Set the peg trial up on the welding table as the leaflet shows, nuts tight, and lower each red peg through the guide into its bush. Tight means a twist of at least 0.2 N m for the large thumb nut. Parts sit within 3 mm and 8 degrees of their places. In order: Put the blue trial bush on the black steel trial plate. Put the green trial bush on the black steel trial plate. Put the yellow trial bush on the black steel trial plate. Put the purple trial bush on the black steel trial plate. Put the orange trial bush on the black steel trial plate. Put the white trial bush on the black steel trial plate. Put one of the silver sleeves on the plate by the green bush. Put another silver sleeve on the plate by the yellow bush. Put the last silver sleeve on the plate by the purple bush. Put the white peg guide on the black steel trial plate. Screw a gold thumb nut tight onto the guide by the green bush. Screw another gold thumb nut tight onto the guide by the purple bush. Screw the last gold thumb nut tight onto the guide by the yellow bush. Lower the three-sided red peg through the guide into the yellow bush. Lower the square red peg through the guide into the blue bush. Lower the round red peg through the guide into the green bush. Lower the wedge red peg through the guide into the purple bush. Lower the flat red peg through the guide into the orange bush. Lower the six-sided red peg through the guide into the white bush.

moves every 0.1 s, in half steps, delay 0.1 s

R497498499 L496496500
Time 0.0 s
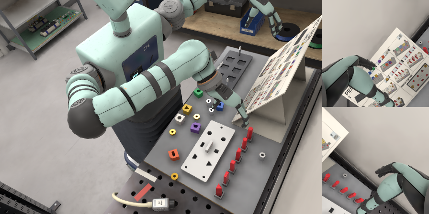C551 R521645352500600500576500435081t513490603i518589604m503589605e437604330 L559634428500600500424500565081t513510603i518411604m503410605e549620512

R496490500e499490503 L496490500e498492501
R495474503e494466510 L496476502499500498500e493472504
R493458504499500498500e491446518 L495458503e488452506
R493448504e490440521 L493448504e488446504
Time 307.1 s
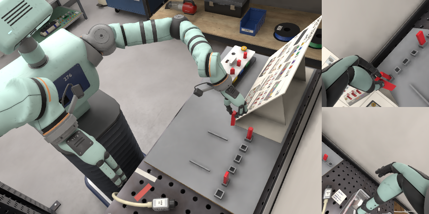C551 R448616305500600500576500435081t513490603i518589604m503589605e358583300 L530678378501600499419501559008t513471604i518451606m503451605e490642460

L498492606
L498492606501502502500
L496492607
L496492607501502502500
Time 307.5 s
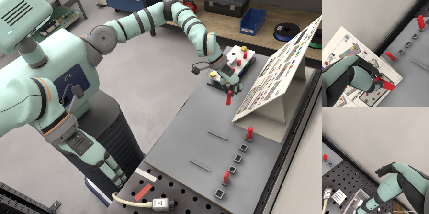C551 R448616305500600500576500435081t513490603i518589604m503589605e358583300 L530677401500600500420501560008t513471604i518451606m503451605e483634482

L497494605
L497494605501502502500
L497492605
L497492605500502500500
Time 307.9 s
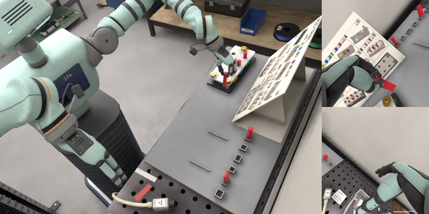C551 R448616305500600500576500435081t513490603i518589604m503589605e358583300 L530676425500600500421500562007t513471604i518452605m503451605e470617496

L497492605
L497492600
L498502584502502499500
L499514564
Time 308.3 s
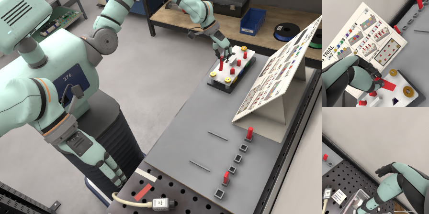C551 R447616305500600500576500435081t513490603i518589604m503589605e358583300 L530676447500600499422501562007t513471604i518452605m503451605e458599498

L498518537
L497516515
L496508505501500502500
hold
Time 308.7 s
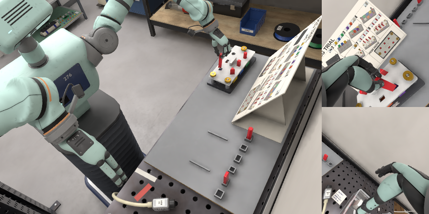C551 R448616305500600500576500435081t513490603i518589604m503589605e358583300 L530680454500600500422500563007t513471604i518452605m503451605e456599499

hold
hold
hold
hold
L496496500497532495500
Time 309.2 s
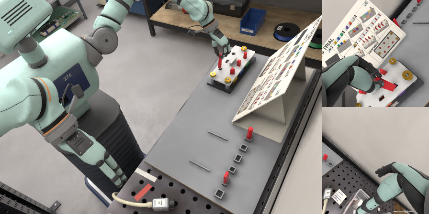C551 R448616305500600500576500435081t513490603i518589604m503589605e358583300 L530680454500600500422500563007t513471604i518452605m503451605e456600499

L495496498495558489500
L496498496494542492500
L497500499
L497502499
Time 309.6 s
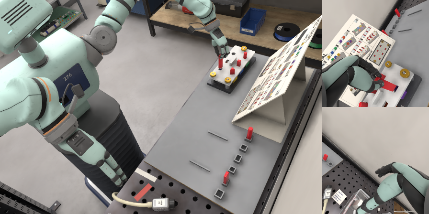C551 R448616305500600500576500435081t513490603i518589604m503589605e358583300 L530680454504600496443506582007t513470604i518452605m503451606e457604502

L497502499
L497502499
L496504500
L496504502
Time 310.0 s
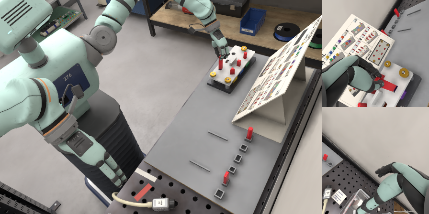C551 R448616305500600500576500435081t513490603i518589604m503589605e358583300 L530681453504600496443506582007t513470604i518452605m503451606e457605502

L498504501
L497504499
L497504499
L497502499
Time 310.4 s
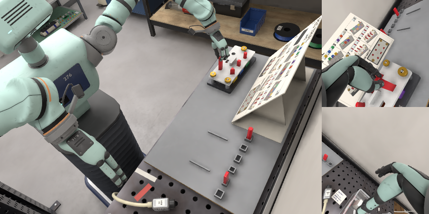C551 R448616305500600500576500435081t513490603i518589604m503589605e358583300 L530683453504600496443506582007t513470604i518452605m503451606e458605502

Lt499498499m500502499
hold
hold
hold
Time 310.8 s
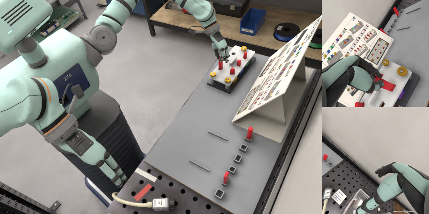C551 R448616305500600500576500435081t513490603i518589604m503589605e358583300 L530684453504600496443506582007t513471604i518452605m503451605e458606502

hold
L496494500
hold
L497496499
hold
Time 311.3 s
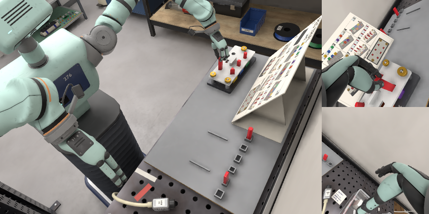C551 R448616305500600500576500435081t513490603i518589604m503589605e358583300 L530684453504600496443506582007t513471604i518452605m503451605e458606502

hold
L496502500498500501500
L496508500
L497508499498500501500
L497508499
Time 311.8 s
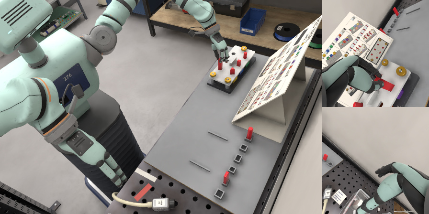C551 R448616305500600500576500435081t513490603i518589604m503589605e358583300 L529685453503600495443506582007t513471604i518452605m503451605e459606502

L497506499
L498504501
L496502502
L496502500
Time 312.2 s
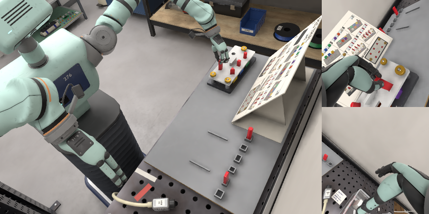C551 R448616305500600500576500435081t513490603i518589604m503589605e358583300 L530687453503600495443506582007t513471604i518452605m503451605e460607502

L497502499
L498502501
hold
hold
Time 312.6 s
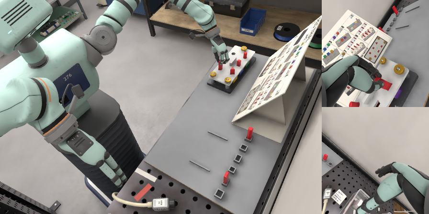C551 R448616305500600500576500435081t513490603i518589604m503589605e358583300 L530689453503600495443506582007t513471604i518452605m503451605e460608501

hold
L496502500
L496508500
L497512499
L497514499
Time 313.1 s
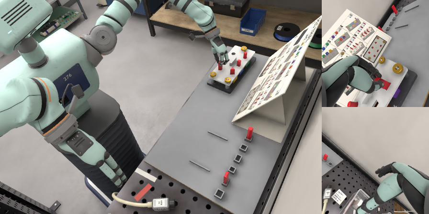C551 R448616305500600500576500435081t513490603i518589604m503589605e358583300 L529690453503600495443506582007t513471604i518452605m503451605e460608501

L497510499t501497500m500502499
L497506499
L496504500
L496502502
